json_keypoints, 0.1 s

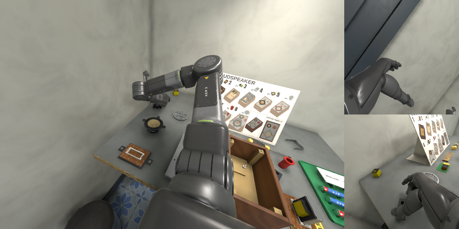R 353 -665 57, 30 -64 -71, -90 -43 0, 54, tips 15 0 124, 15 94 126, 6 44 74, -10 40 67, -22 39 60. L 452 149 289, 18 -98 -7, -93 -15 -34, 96, tips 15 12 123, 21 -106 124, 4 -106 125, -13 -107 122, -28 -104 102. Base. Head -68 35. Camera 95 -84 438, 23 -76 -61, -92 -37 13
{"right": {"points": [316.6, -588.6, 141.6, 386.2, -649.5, 56.7, 319.6, -681.1, 56.8], "thumb": [15.2, -0.1, 124.4], "index": [15.0, 93.6, 125.6], "middle": [5.9, 43.6, 74.3], "ring": [-9.9, 40.1, 66.6], "little": [-21.6, 39.4, 59.9]}, "left": {"points": [430.5, 267.3, 297.4, 397.8, 141.0, 269.9, 505.7, 157.8, 309.1], "thumb": [15.0, 12.0, 123.1], "index": [21.1, -105.6, 124.2], "middle": [3.9, -106.2, 125.3], "ring": [-12.6, -106.9, 121.5], "little": [-28.2, -104.4, 102.2]}, "base": [0.0, 0.0, 0.000], "head": [-1.188, 0.605]}

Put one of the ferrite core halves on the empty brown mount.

{"right": {"points": [317.0, -587.9, 142.1, 386.7, -648.6, 57.1, 320.0, -680.4, 57.3], "thumb": [15.3, -0.3, 124.3], "index": [15.0, 93.8, 125.6], "middle": [5.9, 43.6, 74.4], "ring": [-10.2, 40.1, 66.2], "little": [-21.0, 39.0, 59.6]}, "left": {"points": [430.7, 267.5, 297.2, 398.0, 141.2, 269.8, 505.9, 158.1, 309.1]}}
